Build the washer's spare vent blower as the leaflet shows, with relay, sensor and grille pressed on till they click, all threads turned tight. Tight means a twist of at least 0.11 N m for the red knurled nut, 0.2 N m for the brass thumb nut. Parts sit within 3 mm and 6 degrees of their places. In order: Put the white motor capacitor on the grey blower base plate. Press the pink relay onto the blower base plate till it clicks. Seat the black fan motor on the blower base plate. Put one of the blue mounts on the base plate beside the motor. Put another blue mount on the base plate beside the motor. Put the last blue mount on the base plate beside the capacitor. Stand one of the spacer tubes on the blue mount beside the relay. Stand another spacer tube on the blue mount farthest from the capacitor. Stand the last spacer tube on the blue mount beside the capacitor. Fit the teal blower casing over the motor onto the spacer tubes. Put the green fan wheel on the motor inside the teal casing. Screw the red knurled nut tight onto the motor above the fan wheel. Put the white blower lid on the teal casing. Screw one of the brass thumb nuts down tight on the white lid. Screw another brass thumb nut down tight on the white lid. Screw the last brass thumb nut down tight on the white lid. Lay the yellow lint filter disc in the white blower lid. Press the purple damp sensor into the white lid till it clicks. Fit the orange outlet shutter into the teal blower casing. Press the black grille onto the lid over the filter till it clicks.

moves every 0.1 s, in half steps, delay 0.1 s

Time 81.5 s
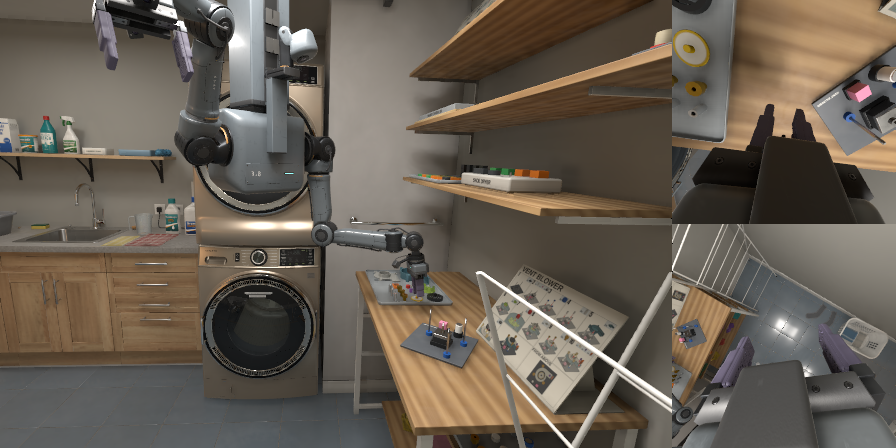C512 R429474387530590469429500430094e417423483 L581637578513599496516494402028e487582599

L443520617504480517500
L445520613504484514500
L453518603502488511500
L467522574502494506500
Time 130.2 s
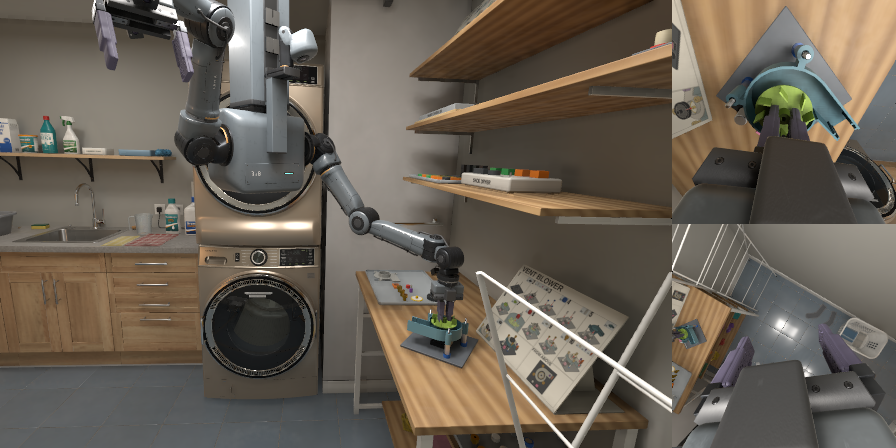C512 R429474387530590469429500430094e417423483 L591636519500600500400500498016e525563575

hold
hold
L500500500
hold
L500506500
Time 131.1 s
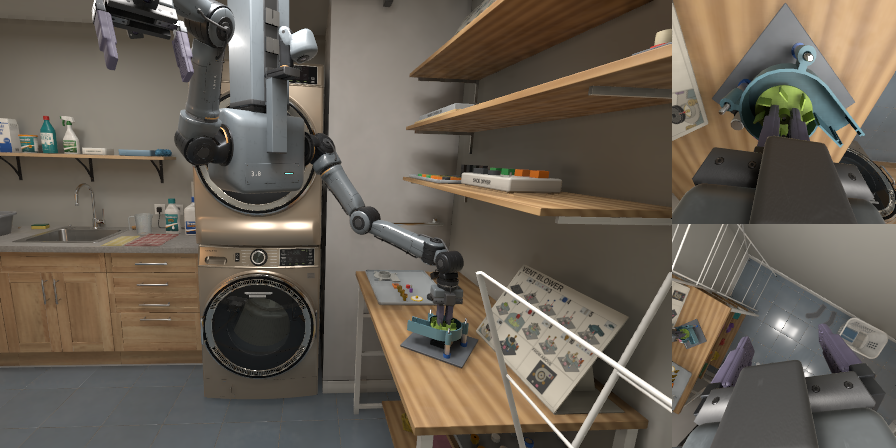C512 R429474387530590469429500430094e417423483 L591641519500600500400500498016e527562575

hold
hold
L500502500
hold
hold
L500502500500500500510
L500502500500500500508
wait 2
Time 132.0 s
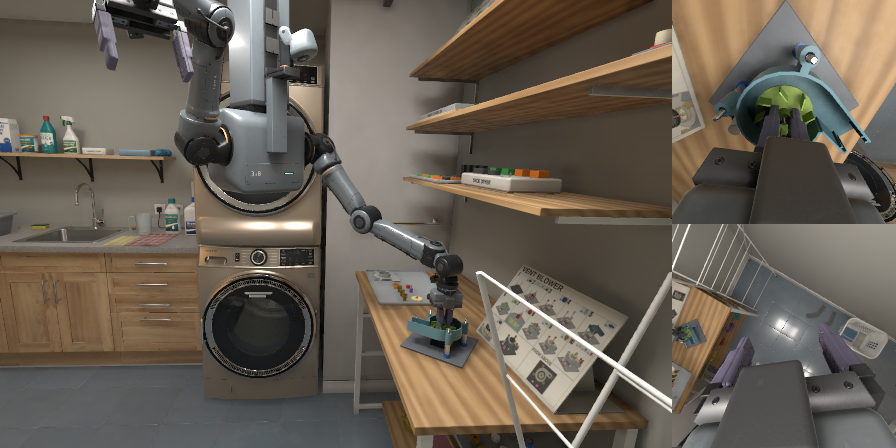C512 R429474387530590469429500430094e417423483 L591643519500600500400500498016e527561575

hold
hold
L500492500
L500478500
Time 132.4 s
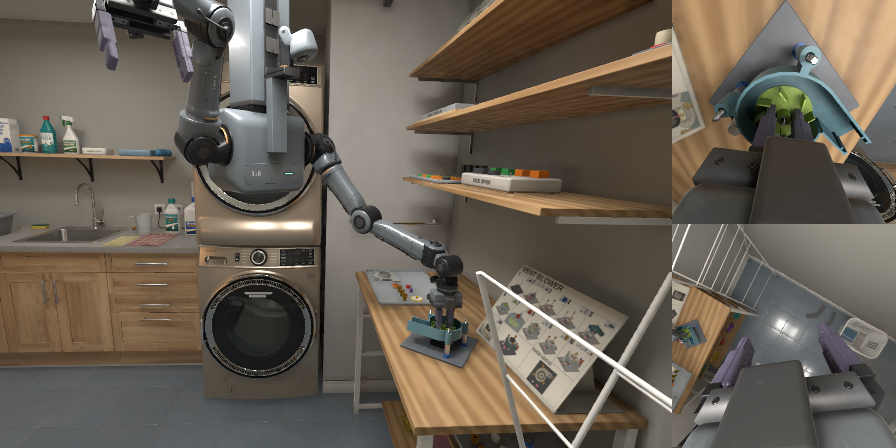C512 R429474387530590469429500430094e417423483 L591643519500600500400500498024e527561575

L500462500
L500446500
L500444500
L500458500
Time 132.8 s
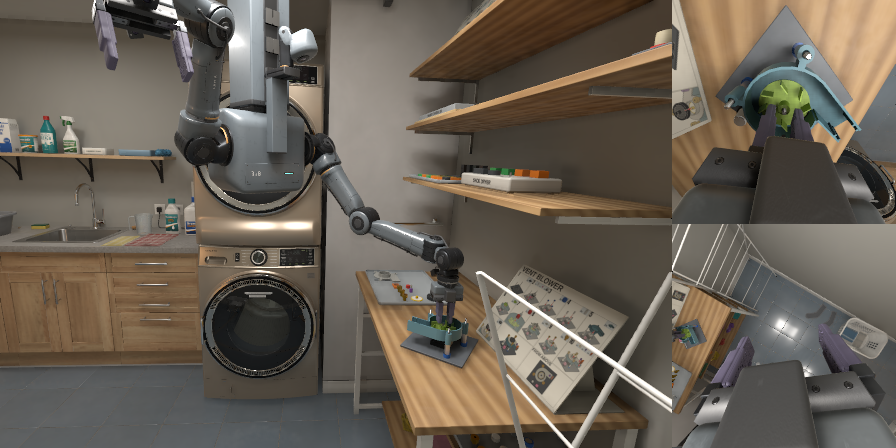C512 R429474387530590469429500430094e417423483 L591635519500600500400500498024e525563575

L500474500
hold
hold
hold
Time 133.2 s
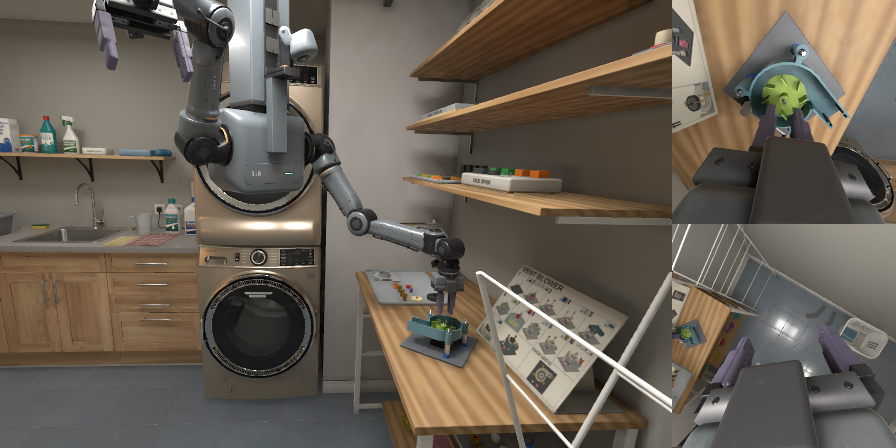C512 R429474387530590469429500430094e417423483 L591629519500600500400500498024e523564575

hold
B503497500
B513489500
B525480500
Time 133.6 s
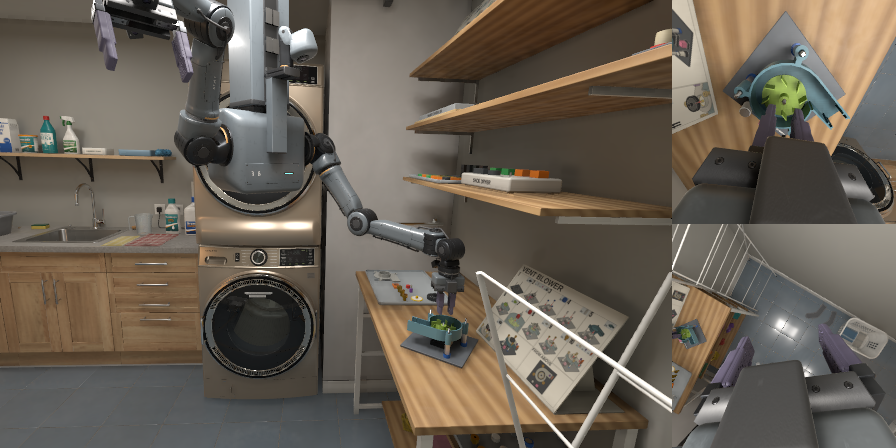C512 R429474386530590469429500430094e417423482 L591629518500600500400500498024e523564574

B532475499
B530475499
B521482500
B509493500
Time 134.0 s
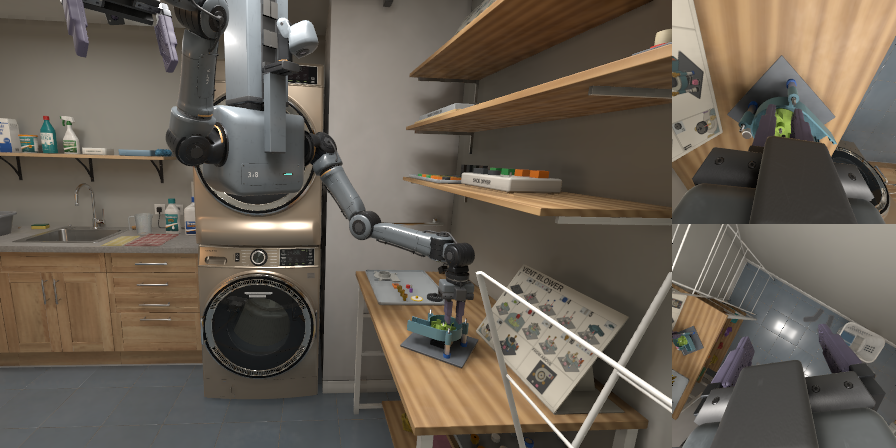C512 R430473370530590469429500430094e418423467 L593629501500600500400500498024e525564559

hold
hold
hold
hold
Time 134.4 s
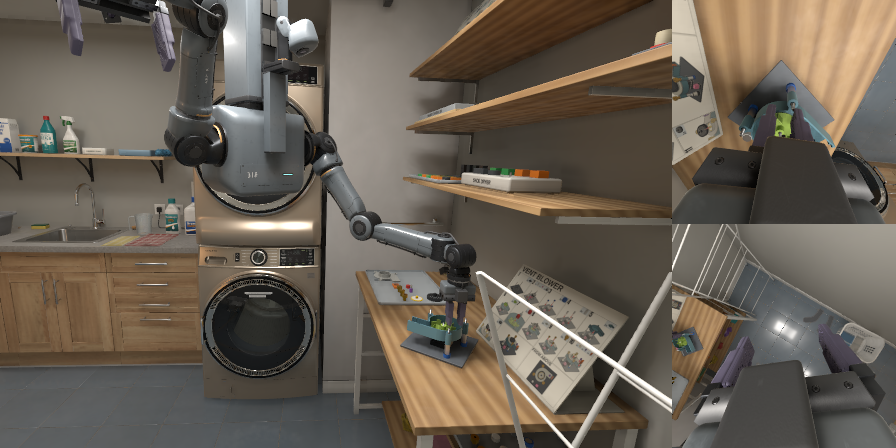C512 R430474369530590469429500430094e419423464 L593629500500600500400500498024e525564556

hold
L498490516500498500509
L499482539500494500500
L497494576500482500500
L496508608500468500500
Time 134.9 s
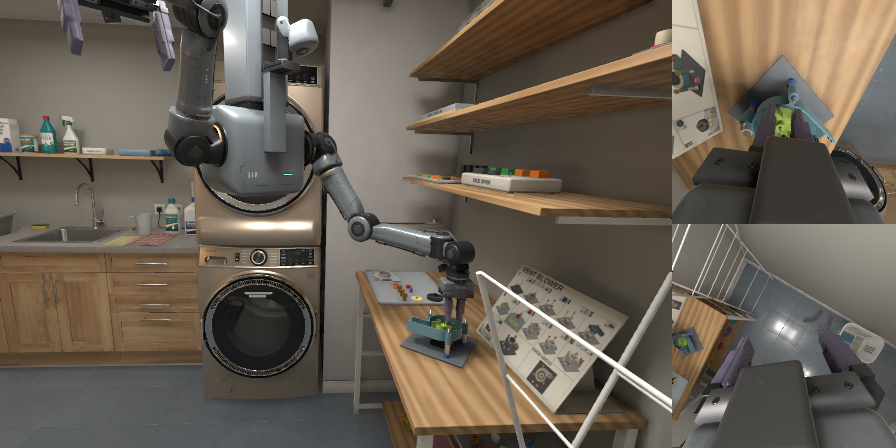C512 R430473369530590469429500430094e419423464 L593627504500600500400500496027e523566558

L494516629501452502500
L495516635500438500500
L493518636500432500500
L493518636501430502500
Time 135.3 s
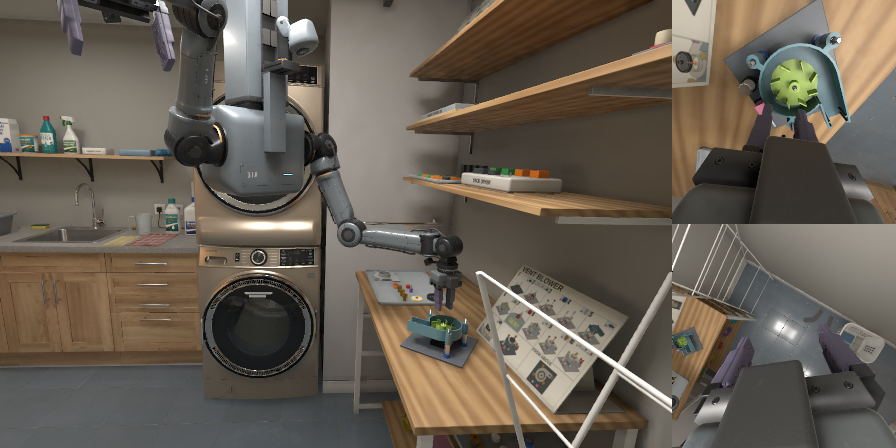C512 R430473369530590469429500430094e419423464 L592629530500600500407500463033e512574568

L495516635501428502500
L497516634502428499500
L495518635502430499500
L495516635500430500500
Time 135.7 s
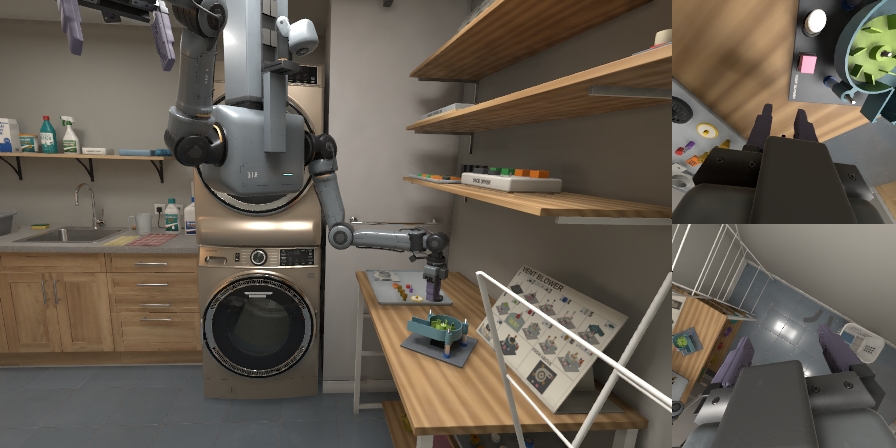C512 R430474369530590469429500430094e419423464 L591633560500600500440500420033e503579578

L495516635500430500500
L495516635503430501500
L495516635503430501500
L495516635500430500500
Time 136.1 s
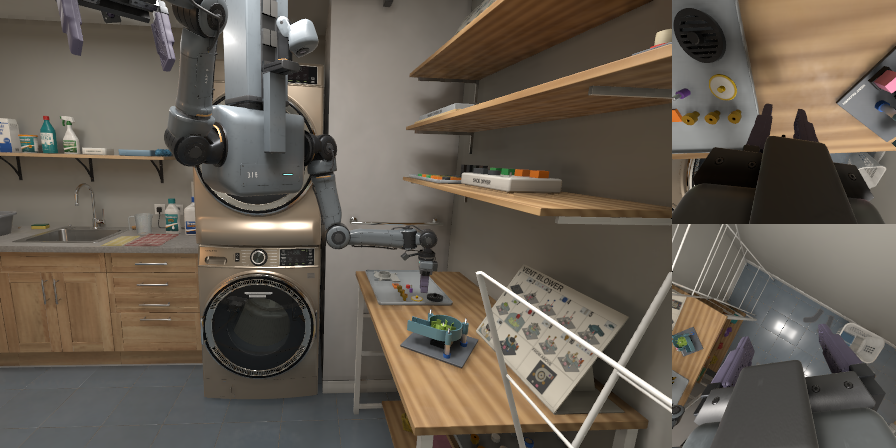C512 R430474369530590469429500430094e419423464 L590636590500600500490500401033e500580584

L494516633500430500500
L496516632502430499500
L497516634502432499500
L494516633500436500500
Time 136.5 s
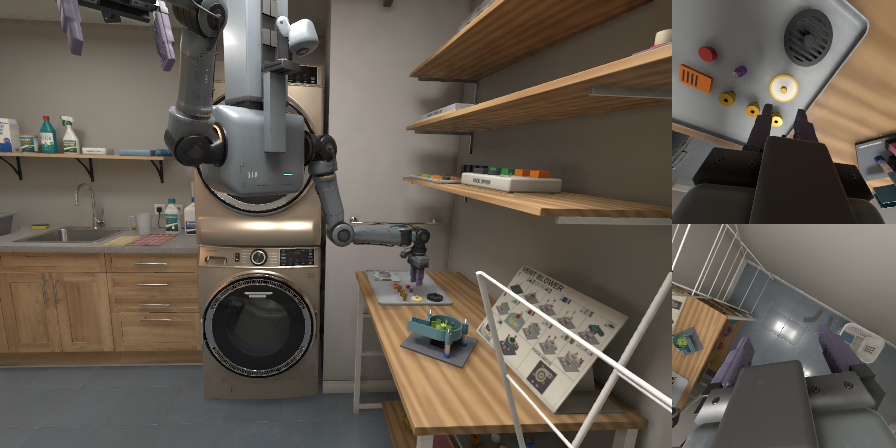C512 R430474369530590469429500430094e419423464 L589640619500600500543499410033e503579591

L496518625500450500500
L498524609501468502500
L498534570503484501500
L500538533
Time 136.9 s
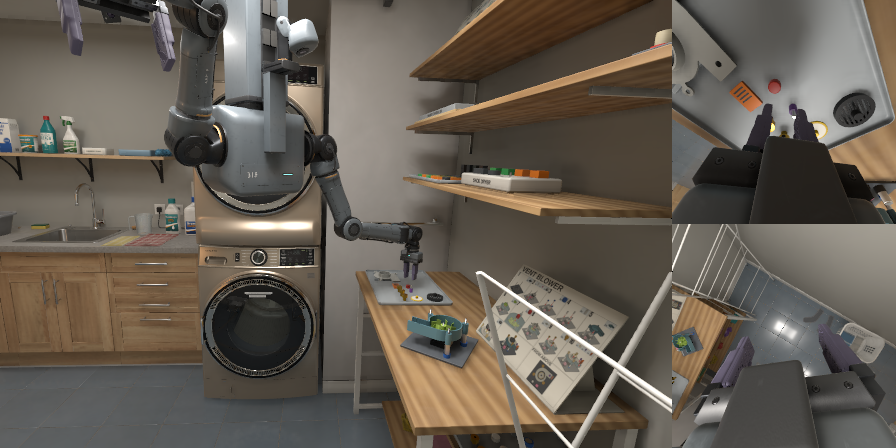C512 R430474369530590469429500430094e419423464 L588645649500600499575500434033e513573602

L497528507500500500500
hold
hold
hold
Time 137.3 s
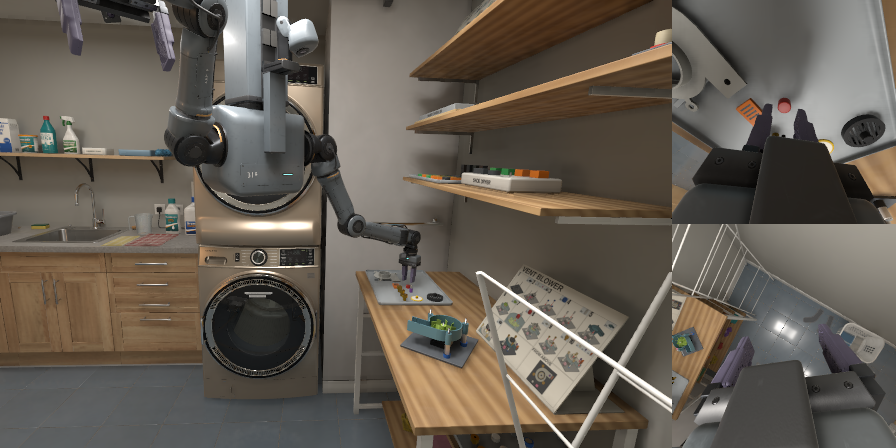C512 R430474369530590469429500430094e419423464 L588650651500600499575500434033e514573603

hold
hold
L502516499
L502532499
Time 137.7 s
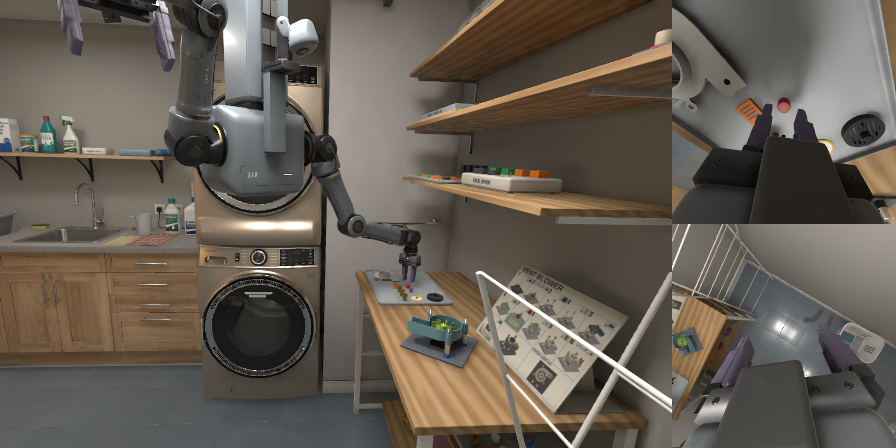C512 R430474369530590469429500430094e419423464 L588650651500600500575500434033e514573603

L501534497
L499528498
L500516500502500499500
hold
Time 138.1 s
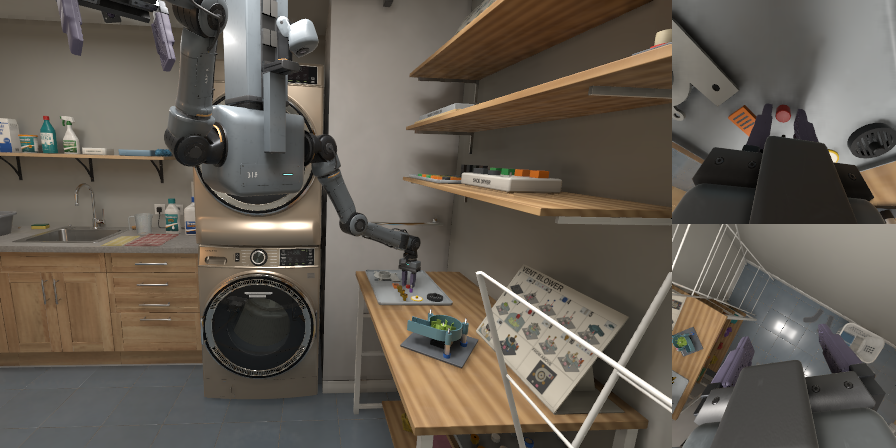C512 R430474369530590469429500430094e419423464 L588657650500600500575500434033e516571604

hold
L500500500500500500467
hold
hold
hold
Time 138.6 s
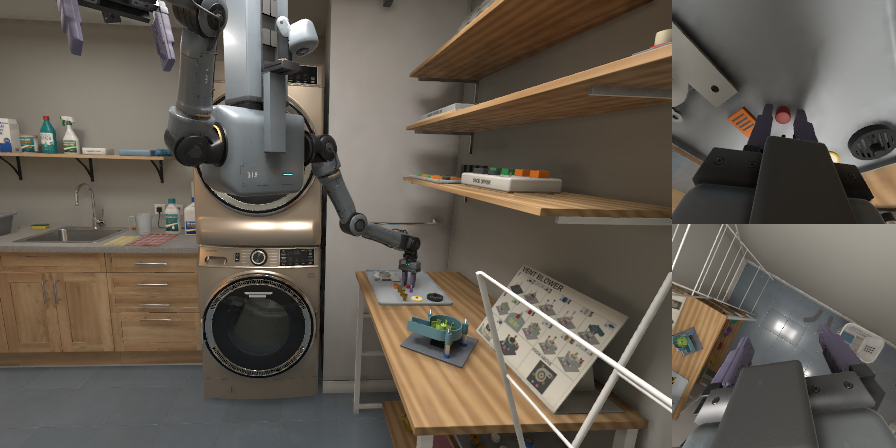C512 R430474369530590469429500430094e419423464 L588657650500600500575500434025e516571604

hold
hold
L500496500
L499480498
L498460494
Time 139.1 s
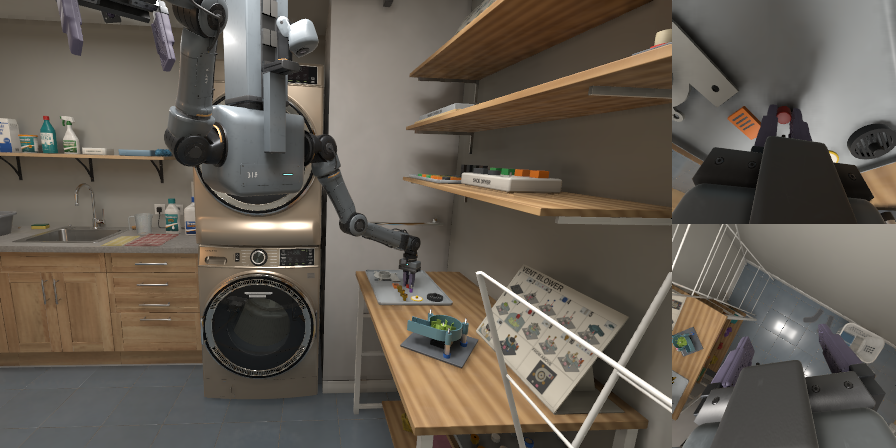C512 R430474369530590469429500430094e419423464 L588655650500600500575500434021e515572604

L501446468500496500500
L502444437498488501500
L503458402499476503500
L504472382501466502500
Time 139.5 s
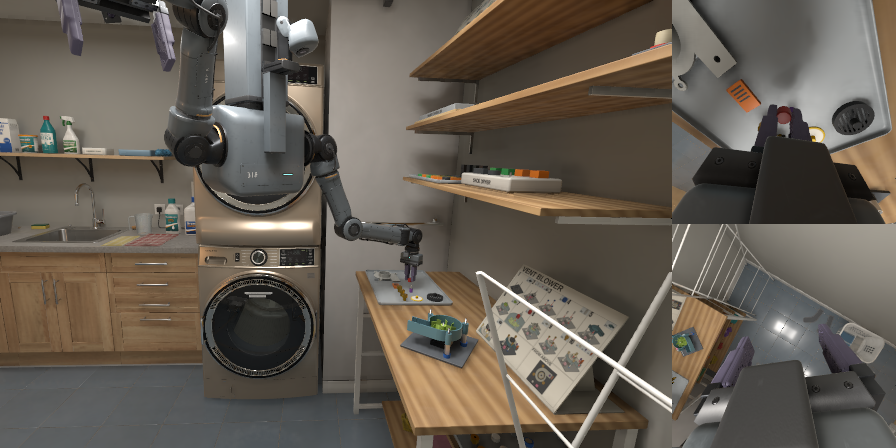C512 R430474369530590469429500430094e419423464 L588645641500600500579500439021e511575599

L504480371500458500500
L504482371498454501500
L505482372498454501500
L505480372500454500500
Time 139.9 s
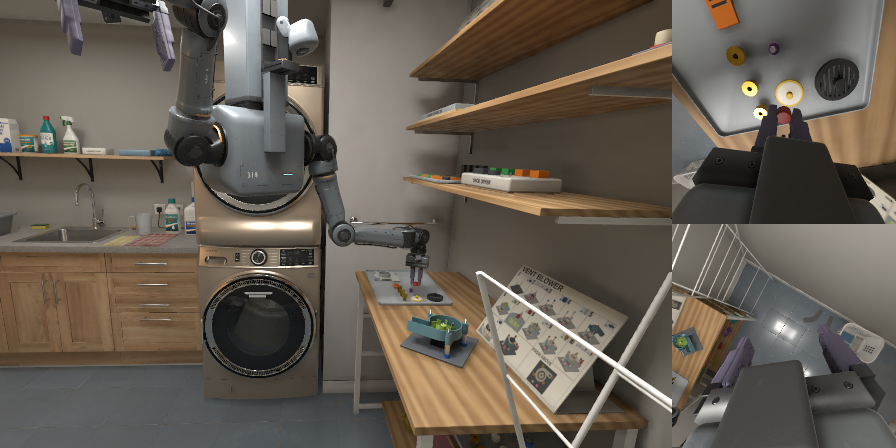C512 R430474369530590469429500430094e419423464 L589640613500600501595501467021e504578590

L502482372500454500500
L503480374497454499500
L506480374497454499500
L505480372500454500500
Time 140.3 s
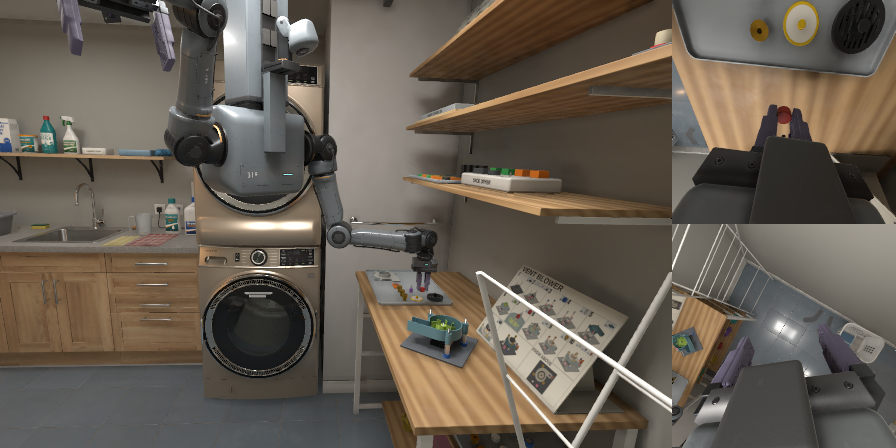C512 R430474369530590469429500430094e419423464 L589636585500600500600500502021e502579585

L504480375500454500500
L504480375498454501500
L505480372498454501500
L505480372500454500500
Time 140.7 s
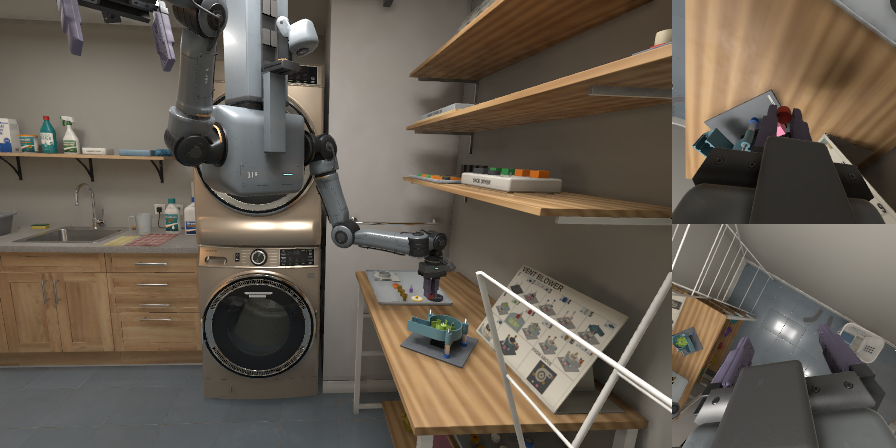C512 R430474369530590469429500430094e419423464 L590631558500600500593500536021e508577581

L503480374500454500500
L503482376500458500500
L504496385498468501500e519474420
L504514400498478501500
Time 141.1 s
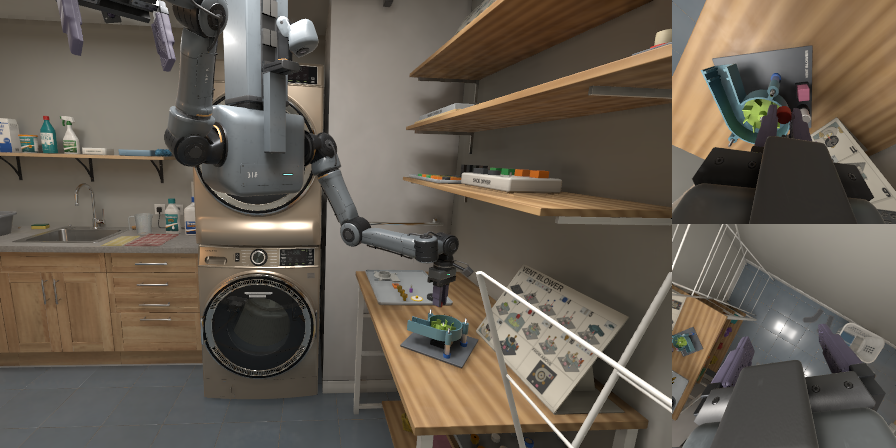C512 R430474369530590469429500430094e419423464 L591628530500600501576500564021e517572568

L501530440500488500500
L501536476
L499526496
L499508498499500498500
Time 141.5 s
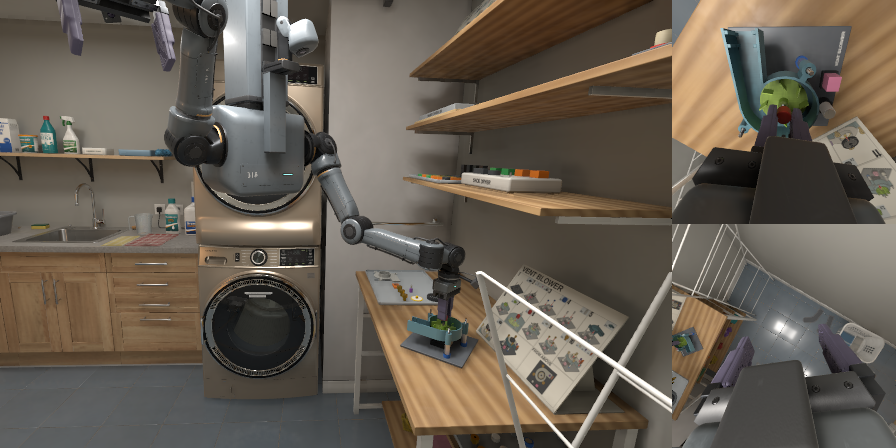C512 R430474369530590469429500430094e419423464 L591634519499600500571501570021e517568554

hold
hold
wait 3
L500502500
L502508499
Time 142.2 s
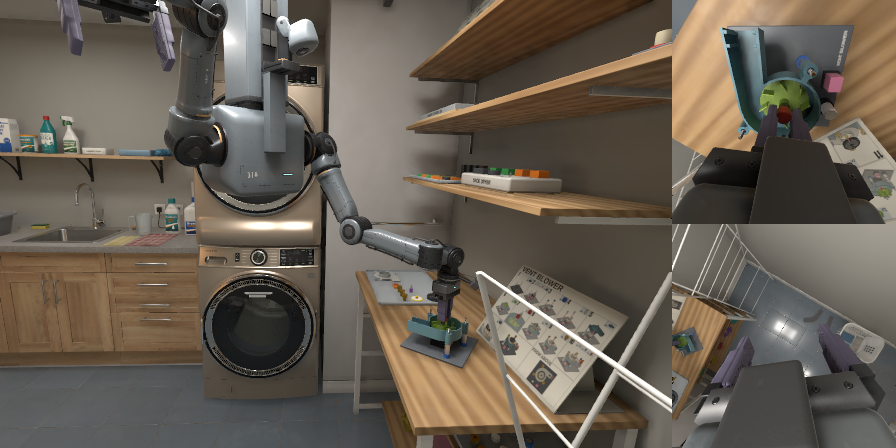C512 R430474369530590469429500430094e419423464 L591634519500600500571500570021e516568553

L502510499
L500510500
L499512503
L500512500
